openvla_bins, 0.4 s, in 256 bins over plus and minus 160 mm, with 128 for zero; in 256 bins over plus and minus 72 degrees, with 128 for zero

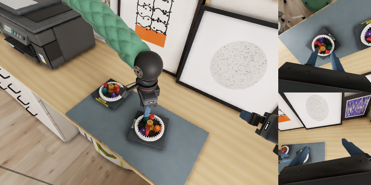R 312 77 386, 27 -4 96, 90 38 -23, 110. L 22 63 633, -2 68 74, -25 -72 65, 40. Camera 685, 3 -68 -73

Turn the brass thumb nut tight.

128 128 129 128 128 128 255 127 127 127 128 128 128 94
